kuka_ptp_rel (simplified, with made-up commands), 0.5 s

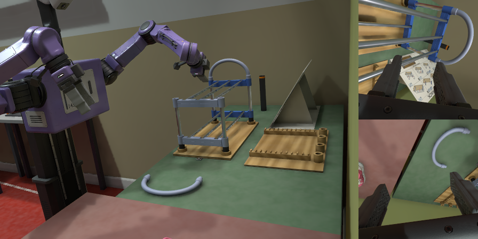R joints 91 81 121 126 -39 -113 51, 421 -272 370, 32 22 -92, -56 83 0, 94. L joints 133 32 41 92 -42 -138 93, 534 380 341, -4 82 -57, -3 57 82, 50. Torso joints 830. Base. Camera 1082 -940 543, -46 85 -27, 89 44 -12

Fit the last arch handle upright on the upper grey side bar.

R: PTP_REL {A1 0.02, A2 -0.05, A3 0.00, A4 0.03, A5 0.00, A6 -0.03, A7 0.08}
R: GRIP(94.0)
L: PTP_REL {A1 -5.07, A2 -8.79, A3 7.58, A4 -3.34, A5 9.26, A6 8.59, A7 4.50}
